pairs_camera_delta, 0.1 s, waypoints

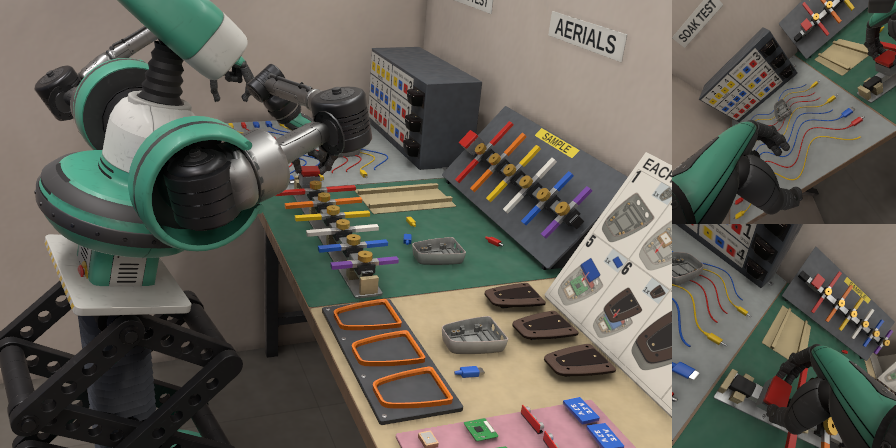R -55 -125 1643, -6 90 44, 97 -5 23, 34, tips 17 21 125, 24 70 126, 7 70 125, -10 43 56, -22 42 51. L -257 -314 1825, -4 91 42, -96 8 -26, 52, tips 15 -13 124, 24 -80 125, 7 -81 125, -10 -40 66, -22 -39 60. Base. Camera 670, 4 -91 -42

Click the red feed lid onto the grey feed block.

R: position x=+0 y=+2 z=+1 grip=-14 thumb thumb_x=+2 thumb_y=+27 thumb_z=-7 index index_x=-1 index_y=-14 index_z=-4 middle middle_x=-1 middle_y=-13 middle_z=-5 ring ring_x=+0 ring_y=-1 ring_z=+0 little little_x=+1 little_y=-1 little_z=+1 | L: position x=+0 y=+0 z=-1 grip=+1 thumb thumb_x=+0 thumb_y=+0 thumb_z=+0 index index_x=+0 index_y=+0 index_z=+0 middle middle_x=+0 middle_y=+0 middle_z=+0 ring ring_x=+0 ring_y=+0 ring_z=+0 little little_x=+0 little_y=+0 little_z=+0 | base forward=+0 left=+0 turn_left=+0.0
